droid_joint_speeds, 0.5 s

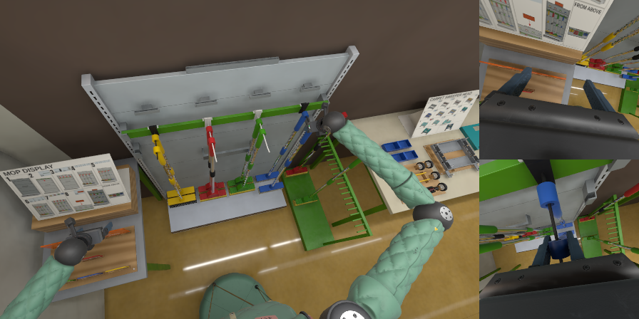R joints 72 71 -70 102 71 -73 34, 818 -533 377, 43 -2 -90, -5 -100 0, 30. L joints 76 90 -89 128 60 -55 44, 622 503 291, 51 -2 -86, -5 -100 0, 102. Torso joints 858. Base. Camera 339 67 1355, 37 -20 -91, -28 -95 9

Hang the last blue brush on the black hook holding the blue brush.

[0.00, -0.06, -0.01, -0.09, -0.01, 0.02, -0.04, 0.77, 0.00, 0.00, 0.00, 0.00, 0.00, 0.00, 0.00, 0.07, 0.001, 0.000, 0.000, 0.000]
